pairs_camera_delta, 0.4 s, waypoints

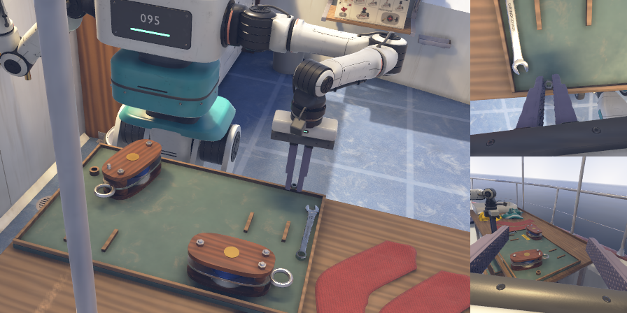R -493 -358 1198, 61 55 -57, -79 36 -49, 128. L 131 60 1173, -8 82 57, -98 -18 12, 13. Base. Camera 770, 8 -81 -58

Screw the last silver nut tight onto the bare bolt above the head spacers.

R: position x=+0 y=+0 z=+0 | L: position x=-157 y=-34 z=-29 rotation rx=+1.0 ry=-10.6 rz=-7.2 grip=-7
